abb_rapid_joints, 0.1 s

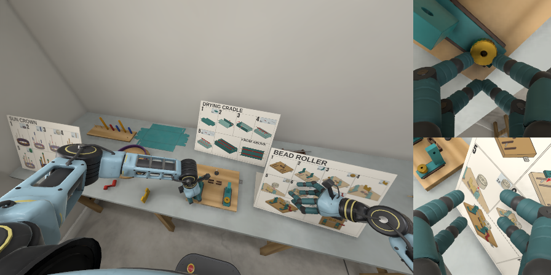R joints -30 54 10 118 -95 47 -138, 418 -269 183, 48 57 -67, 76 -65 0, 38, tips 18 -27 131, 19 27 131, -19 27 131, -19 -27 131. L joints 60 39 -102 100 -121 66 -70, 379 140 41, -1 0 -100, -77 -63 0, 18, tips 17 18 129, 19 -16 131, -19 -6 130, -19 5 130. Torso joints 813. Base. Camera 128 19 733, 66 14 -73, 21 -98 0
T_ROB_R: MoveAbsJ [-29.8,54.4,10.3,117.9,-94.7,47.2,-137.7], vmax, fine, tool0;
T_ROB_R: g_MoveTo 38.3;
T_ROB_R: Set_thumb [18.4,-27.2,130.7];
T_ROB_R: Set_index [18.6,27.4,130.7];
T_ROB_R: Set_middle [-18.6,26.9,131.1];
T_ROB_R: Set_ring [-18.6,-26.8,130.9];
T_ROB_L: MoveAbsJ [59.5,38.6,-101.6,99.6,-120.9,66.3,-70.4], vmax, fine, tool0;
T_ROB_L: g_MoveTo 17.5;
T_ROB_L: Set_thumb [17.4,17.9,129.5];
T_ROB_L: Set_index [18.6,-15.8,130.6];
T_ROB_L: Set_middle [-18.6,-5.6,130.1];
T_ROB_L: Set_ring [-18.6,5.3,130.3];
Set_torso [813.5];
Set_base [0.0,0.0,0.0];

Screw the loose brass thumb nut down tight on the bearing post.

T_ROB_R: MoveAbsJ [-29.7,54.4,10.2,117.8,-94.6,47.2,-137.7], vmax, fine, tool0;
T_ROB_R: g_MoveTo 38.2;
T_ROB_R: Set_thumb [18.6,-27.7,130.7];
T_ROB_R: Set_index [18.6,27.2,130.7];
T_ROB_R: Set_middle [-18.6,26.5,131.0];
T_ROB_R: Set_ring [-18.6,-26.5,130.7];
T_ROB_L: MoveAbsJ [59.6,38.1,-101.3,99.3,-120.8,66.1,-70.4], vmax, fine, tool0;
T_ROB_L: g_MoveTo 21.5;
T_ROB_L: Set_thumb [17.4,20.9,129.4];
T_ROB_L: Set_index [18.6,-18.8,130.6];
T_ROB_L: Set_middle [-18.6,-9.6,130.1];
T_ROB_L: Set_ring [-18.6,9.3,130.3];
Set_base [0.1,-0.2,-0.1];
